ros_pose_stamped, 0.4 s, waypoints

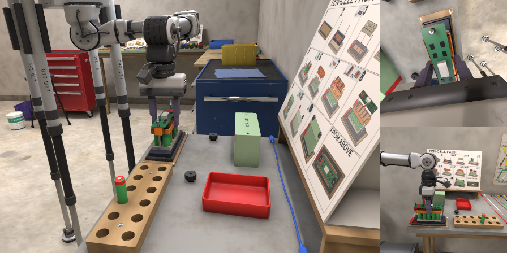R 719 -6 81, 0 0 -100, -76 -66 0, 48. Camera 1273 -373 327, -72 59 -37, 64 77 -3
pose: {position: {x: 0.7189, y: -0.0058, z: 0.0813}, orientation: {x: -0.910, y: 0.415, z: -0.001, w: 0.001}}
gripper: {position: 0.0477}

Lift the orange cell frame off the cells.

pose: {position: {x: 0.7229, y: -0.0040, z: 0.1438}, orientation: {x: -0.910, y: 0.415, z: -0.001, w: 0.001}}
gripper: {position: 0.0439}
